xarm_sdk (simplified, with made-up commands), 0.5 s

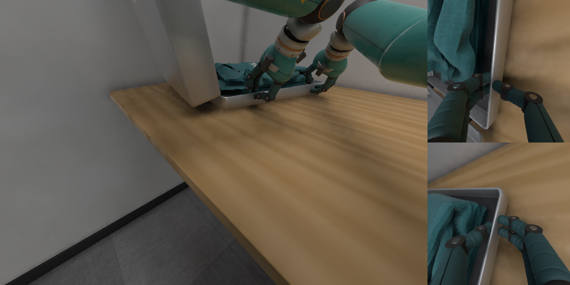R 800 -267 31, 64 -12 -76, -58 -72 -38, 3, tips 0 -15 144, 12 6 146, -12 5 146. L 652 -51 32, 47 25 -84, -67 -52 -53, 0, tips 0 -2 139, 12 -17 147, -12 -17 148. Base. Head 8 34. Camera 188 12 171, 82 12 -56, 14 -99 0
right.set_servo_cartesian([800.5, -267.2, 31.1, -153.3, -32.3, -54.1])
right.set_gripper_position(23)
right.move_thumb(0.0, -15.0, 144.4)
right.move_index(11.5, 5.9, 146.2)
right.move_middle(-11.5, 5.0, 145.8)
left.set_servo_cartesian([651.5, -51.1, 31.8, -147.9, -4.6, -55.0])
left.set_gripper_position(0)
left.move_thumb(0.0, -2.3, 138.7)
left.move_index(11.5, -16.7, 147.3)
left.move_middle(-11.5, -16.8, 147.9)
base.move(0.0, 0.0, 0.0)
head.move(8.1, 34.1)

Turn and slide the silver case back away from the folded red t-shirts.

right.set_servo_cartesian([804.2, -263.3, 31.0, -152.1, -32.3, -53.7])
right.set_gripper_position(0)
right.move_thumb(0.0, 12.6, 128.5)
right.move_index(11.5, -17.4, 133.3)
right.move_middle(-11.5, -16.3, 133.9)
left.set_servo_cartesian([651.9, -49.4, 31.8, -147.7, -4.5, -54.7])
left.set_gripper_position(1)
left.move_thumb(0.0, -19.3, 127.0)
left.move_index(11.5, 7.2, 136.3)
left.move_middle(-11.5, 9.3, 134.8)
base.move(2.1, -6.8, 0.6)
head.move(8.2, 34.1)
